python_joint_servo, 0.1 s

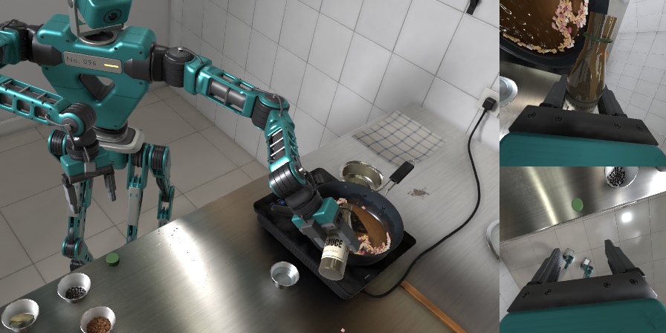R joints 105 2 -99 83 97 -74 -137, 454 100 998, 18 14 -97, 63 -78 1, 80. L joints 88 64 -80 60 38 -83 -28, 529 679 1050, 17 73 -66, 35 58 74, 54. Torso joints 185. Camera 1230 404 1838, -76 4 -65, -6 99 14
right.servo_j([1.831, 0.026, -1.723, 1.454, 1.684, -1.290, -2.400])
right.gripper.move(0.080)
left.servo_j([1.539, 1.109, -1.388, 1.055, 0.666, -1.441, -0.495])
left.gripper.move(0.054)
torso.move(0.185)

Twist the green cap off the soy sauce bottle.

right.servo_j([1.855, 0.068, -1.707, 1.530, 1.699, -1.308, -2.367])
left.servo_j([1.528, 1.122, -1.379, 1.074, 0.673, -1.422, -0.465])
left.gripper.move(0.049)
